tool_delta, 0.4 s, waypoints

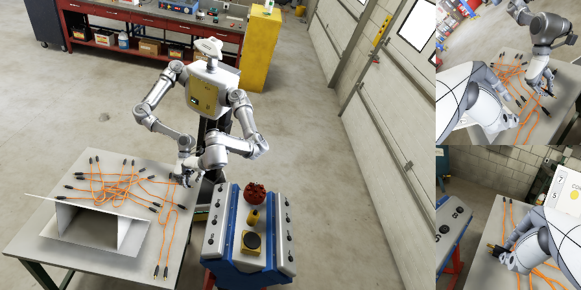R -14 1068 853, 25 95 -16, -35 -6 -93, 0, tips 17 39 133, 18 59 134, 7 49 68, -11 47 60. L 14 858 734, 4 100 1, 84 -3 -54, 15, tips 15 -29 134, 17 -72 135, 7 -47 80, -11 -44 72. Base. Camera 1200, 10 66 74, 99 -14 0

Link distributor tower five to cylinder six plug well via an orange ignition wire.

R508528347478523493500t503531485i505470484m500500500r500499500 L500500500500500500499t500500500i500500500m500500500r500500500 B500500500
